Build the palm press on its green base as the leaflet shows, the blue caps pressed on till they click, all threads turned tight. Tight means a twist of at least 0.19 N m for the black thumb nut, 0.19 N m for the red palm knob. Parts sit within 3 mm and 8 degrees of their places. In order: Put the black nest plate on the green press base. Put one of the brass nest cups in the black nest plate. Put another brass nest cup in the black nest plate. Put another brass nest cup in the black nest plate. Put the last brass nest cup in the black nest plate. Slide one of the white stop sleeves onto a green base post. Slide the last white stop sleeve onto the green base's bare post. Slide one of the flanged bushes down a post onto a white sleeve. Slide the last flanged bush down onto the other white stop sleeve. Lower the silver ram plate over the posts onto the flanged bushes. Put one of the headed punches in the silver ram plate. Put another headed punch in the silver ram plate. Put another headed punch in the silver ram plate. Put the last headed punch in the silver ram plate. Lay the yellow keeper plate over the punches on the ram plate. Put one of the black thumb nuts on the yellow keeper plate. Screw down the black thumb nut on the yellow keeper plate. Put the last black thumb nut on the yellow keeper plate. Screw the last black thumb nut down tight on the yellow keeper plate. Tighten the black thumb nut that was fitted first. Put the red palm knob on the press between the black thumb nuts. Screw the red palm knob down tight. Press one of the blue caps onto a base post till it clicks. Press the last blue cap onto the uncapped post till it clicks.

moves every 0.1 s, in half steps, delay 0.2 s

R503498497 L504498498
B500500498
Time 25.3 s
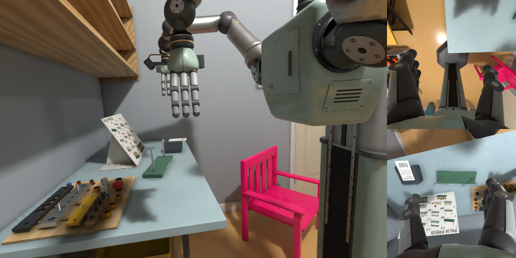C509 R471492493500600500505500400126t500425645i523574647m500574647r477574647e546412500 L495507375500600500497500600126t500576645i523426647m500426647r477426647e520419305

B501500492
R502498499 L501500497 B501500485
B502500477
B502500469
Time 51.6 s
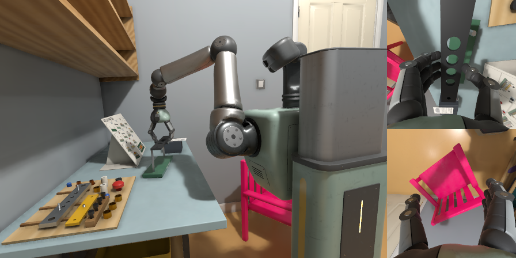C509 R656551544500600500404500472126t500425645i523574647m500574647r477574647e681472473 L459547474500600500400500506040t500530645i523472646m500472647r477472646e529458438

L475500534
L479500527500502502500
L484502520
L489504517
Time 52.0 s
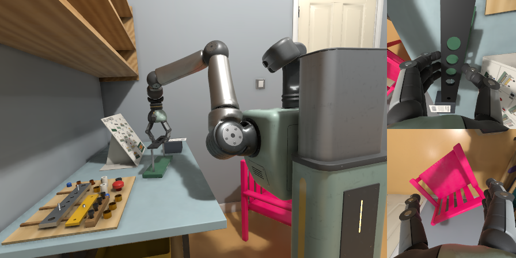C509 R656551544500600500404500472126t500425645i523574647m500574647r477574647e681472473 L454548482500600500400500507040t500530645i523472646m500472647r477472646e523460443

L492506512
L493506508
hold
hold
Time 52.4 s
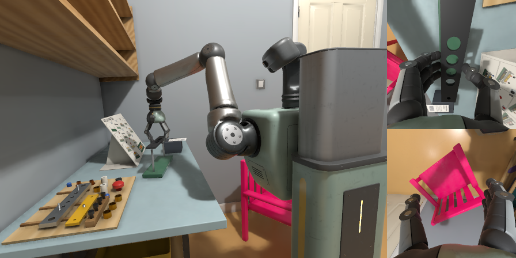C509 R656552544500600500404500472126t500425645i523574647m500574647r477574647e681472473 L452549485499600500400499507040t500530645i523472646m500472647r477472646e520461445

hold
hold
L500500498
L500502498
L500506498
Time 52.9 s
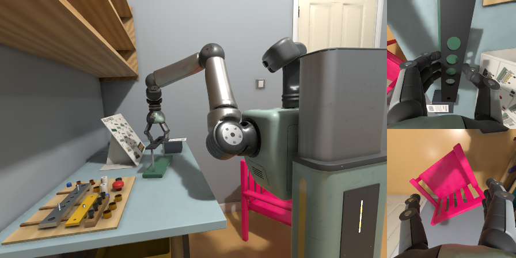C509 R656551544500600500404500472126t500425645i523574647m500574647r477574647e681472473 L452549485499600500400499507040t500530645i523472646m500472647r477472646e520461445

L500506498
L500504498
L500504498
L499504496
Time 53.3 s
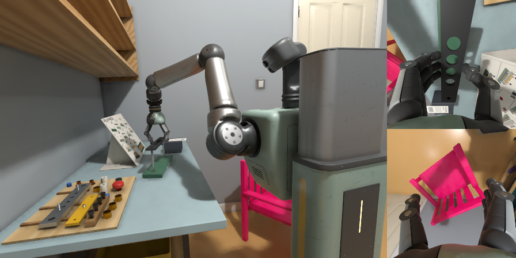C509 R656552544500600500404500472126t500425645i523574647m500574647r477574647e681472473 L452551485499600500400499507040t500530645i523472646m500472647r477472646e520462445

L500504498
L500502498
hold
hold
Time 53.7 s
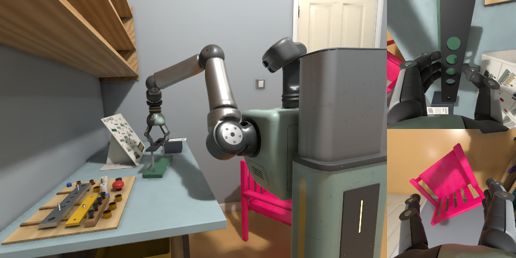C509 R656552544500600500404500472126t500425645i523574647m500574647r477574647e681472473 L452552485499600500400499507040t500530645i523472646m500472647r477472646e520462446

L500512498
L500526498
L500540498
L500552498
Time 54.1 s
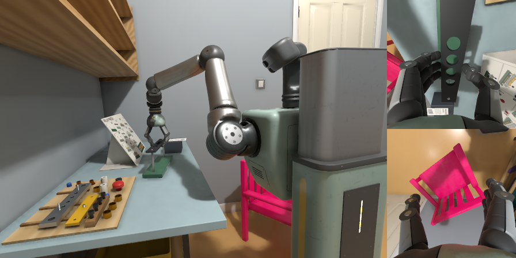C509 R656551544500600500404500472126t500425645i523574647m500574647r477574647e681472473 L452555485499600500400499507040t500529645i523472646m500472647r477472646e520463448

L500560498
L500562498
L500554498500500500500
L499544496
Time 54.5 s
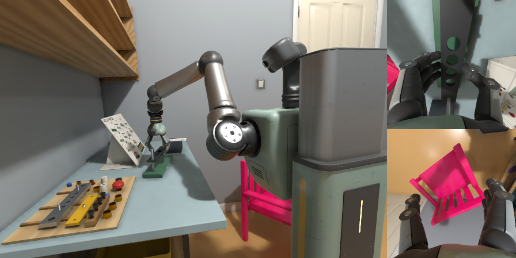C509 R656552544500600500404500472126t500425645i523574647m500574647r477574647e681472473 L452568485499600500400499507040t500529645i523472646m500472647r477472646e519468454

L499530496
L500520498
L500508498
hold
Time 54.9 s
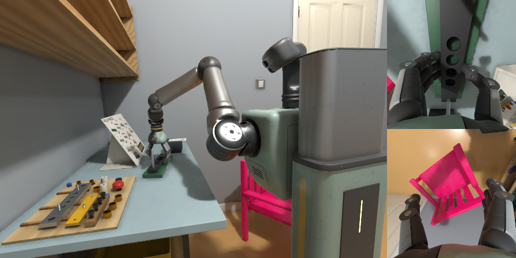C509 R656552544500600500404500472126t500425645i523574647m500574647r477574647e681472473 L452575485500600500400500507040t500529645i523472646m500472647r477472646e518471457

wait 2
Lt500495499i500503500m500503500r500503500
L500496498t500499500i500501500m500501500r500501500
Lt500501500i500499500m500499500r500499500
hold
Lt500501500i500499500m500499500r500499500
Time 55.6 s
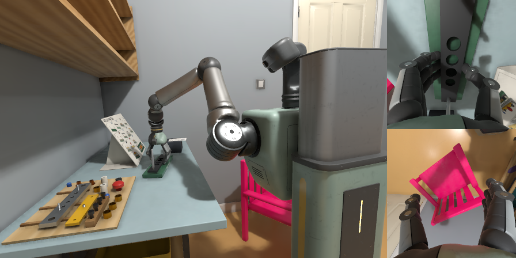C509 R656552544500600500404500472126t500425645i523574647m500574647r477574647e681472473 L452576485499600500400499507041t500530645i523471647m500472647r477472647e518471457

Lt500501500i500499500m500498500r500499500
Lt500504500i500496500m500496500r500496500
Li500497500
Li500497500r500497500
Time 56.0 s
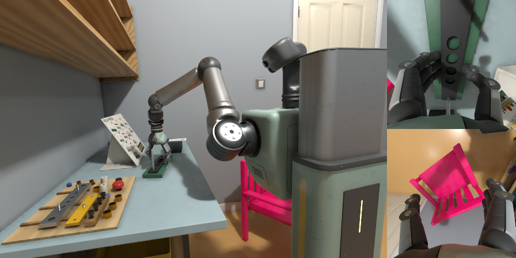C509 R656552544500600500404500472126t500425645i523574647m500574647r477574647e681472473 L452575485499600500400499507044t500531645i523470647m500470647r477471647e518471457

L500498498
L500492498
L500484498
L502482498
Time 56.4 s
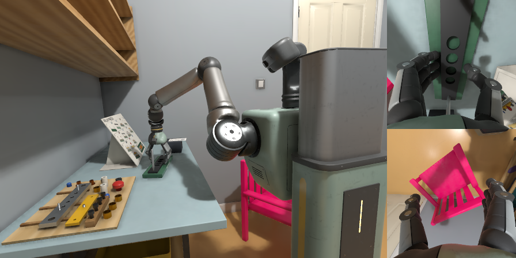C509 R656552544500600500404500472126t500425645i523574647m500574647r477574647e681472473 L452575485499600500400499507050t500535645i523467647m500467647r477467647e518471457

L500482500
hold
hold
hold
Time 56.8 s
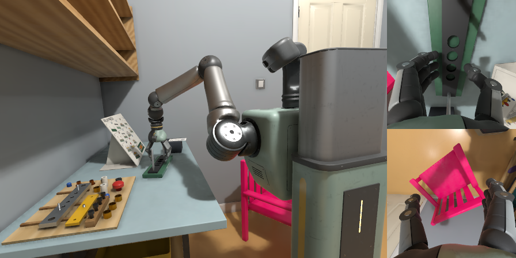C509 R656552544500600500404500472126t500425645i523574647m500574647r477574647e681472473 L452572485499600500400499507050t500535645i523467647m500467647r477467647e519470456

hold
Lr500499500
Lt500506502i500490502m500494502r500490502
Lt500519504i500470501m500481503r500470501
Lt500533502i500451494m500468502r500446492
Lt500533499i500449487m500466498r500447486
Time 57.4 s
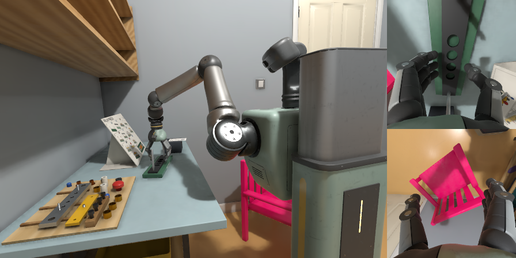C509 R656552544500600500404500472126t500425645i523574647m500574647r477574647e681472473 L452572485499600500400499507061t500540647i523458649m500461649r477458649e519470456

Lt500527496i500463486m500475497
Lt500515496i500479489m500487497r500482490
Lt500508497i500489493r500490493
Li500493495r500492494
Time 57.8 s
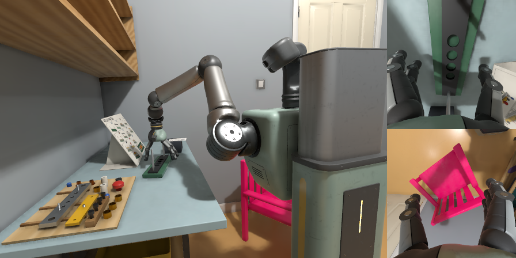C509 R656552544500600500404500472126t500425645i523574647m500574647r477574647e681472473 L452572485499600500400499507126t500572646i523407636m500427647r477406636e519470456

L499496496t500501499i500493495m500502499r500494495
L498480490t500496500m500505500
L497460484500504498500t500492500m500508500r500499499
L494442473500508498500t500490500m500510500
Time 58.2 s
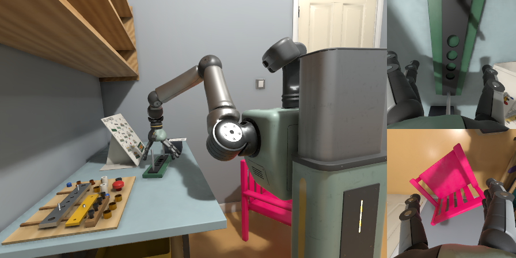C509 R656552544500600500404500472126t500425645i523574647m500574647r477574647e681472473 L452570485499600500400500507126t500574645i523398630m500429647r477398629e519469455

L490430461500510500500t500490499m500511499e504470460
L486422446500514498500t500491499m500510499
L483422430500518498500t500493500m500510500
L480438414500522498500t500494500m500510500
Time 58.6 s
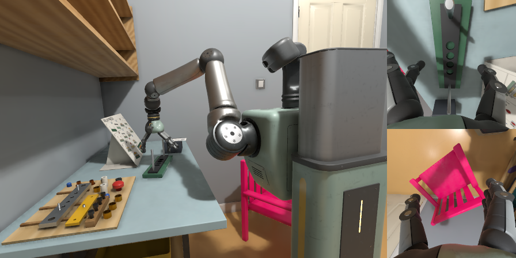C509 R656552544500600500404500472126t500425645i523574647m500574647r477574647e681472473 L450556477500600499401500515103t500562645i523397629m500442647r477399630e520463447

L477458403500524498500t500494500m500511500
L474484397499526496500t500493500m500512500
L474504395499528496500t500492500m500512500
L474522395497528497500t500492500m500512500
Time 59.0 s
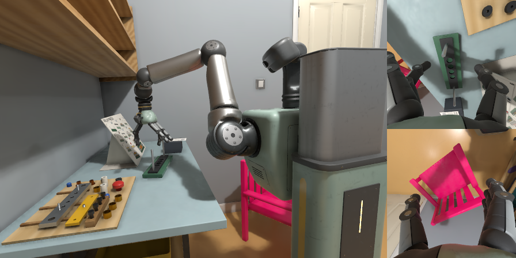C509 R656551544500600500404500472126t500425645i523574647m500574647r477574647e681472473 L445546457502600500406502533084t500555645i523397629m500454646r477399631e520459441

L474532397498526498500t500491500m500512500
L476540399498526498500t500491500m500512500e460514515
L477544401498526498500t500491500m500512500
L477546401498526498500t500491500m500506500
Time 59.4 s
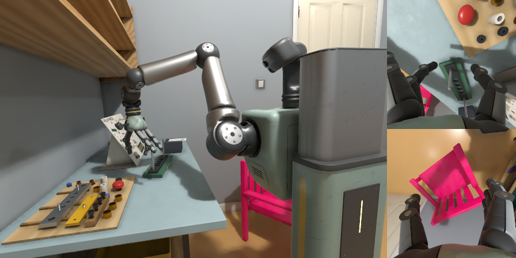C509 R656552544500600500404500472126t500425645i523574647m500574647r477574647e681472473 L439553435504600498414504552062t500547645i523397629m500467647r477399631e513461443

L478546407498524500500t500491500m500505500
L480542414498522500500t500490500m500504500
L482536424498520498500t500489499
L485528440498518498500t500488499m500502500
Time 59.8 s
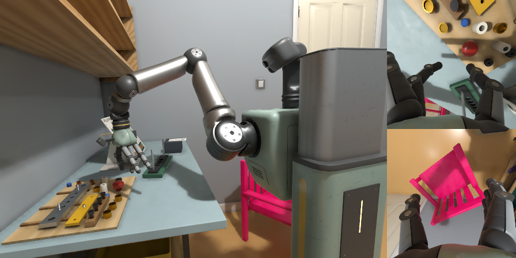C509 R656551544500600500404500472126t500425645i523574647m500574647r477574647e681472473 L434563414504600497425505566045t500537645i523397629m500475647r477399631e500466445

L489520449498514500500t500496499i500501501m500506499r500499499
L492512463498510500500t500490497i500503503m500517494r500501501e478506492
L495508477t500498500i500501500m500499500r500498498
L497504486500502500500i500500499m500496501r500498498
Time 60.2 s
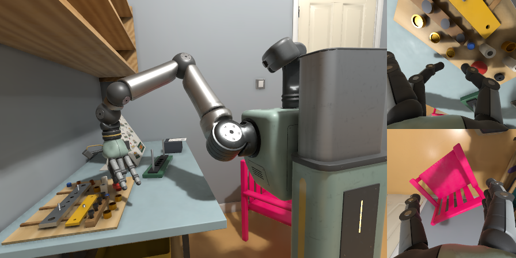C509 R656551544500600500404500472126t500425645i523574647m500574647r477574647e681472473 L432568403505600496433507574029t500528644i523398630m500482645r477399631e491469444

Lt500499501i500498498m500490503
Lr500497497
Lr500497497
hold
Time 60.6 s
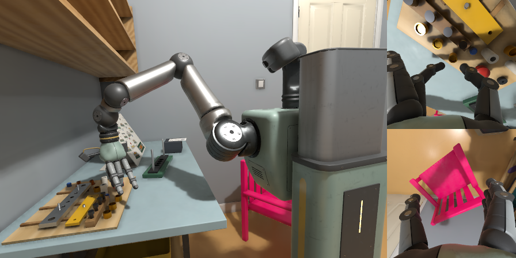C509 R656551544500600500404500472126t500425645i523574647m500574647r477574647e681472473 L431568402505600496434507575030t500526644i523400632m500478646r477400631e490469443

hold
L502498500i500497497
hold
hold
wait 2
